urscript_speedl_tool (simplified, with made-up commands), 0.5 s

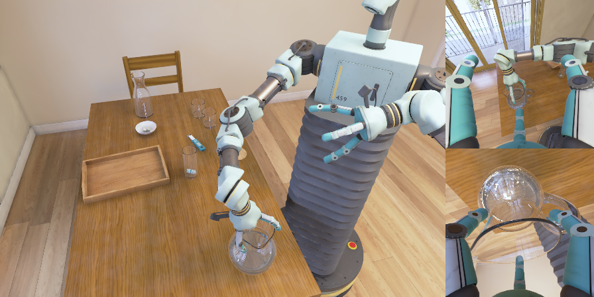R 97 831 589, 31 94 15, 49 -29 82, 122, tips 0 -67 147, 54 31 147, -67 38 147. L 261 493 643, -94 35 -2, -16 -39 91, 142, tips 0 82 147, 71 -41 147, -71 -41 147. Camera 1012, 0 64 77, 100 0 0

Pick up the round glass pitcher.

right: speedl(in_tool([0.000, 0.000, 0.000, 0.00, 0.00, 0.00]), a=5)
right: rq_move(105)
right: set_thumb([0.000, 0.029, 0.002])
right: set_index([-0.048, -0.027, -0.005])
right: set_middle([0.045, -0.025, 0.008])
left: speedl(in_tool([0.000, 0.000, 0.000, 0.00, 0.00, 0.00]), a=5)
left: rq_move(0)
left: set_thumb([0.000, 0.000, 0.000])
left: set_index([0.000, 0.000, 0.000])
left: set_middle([0.000, 0.000, 0.000])
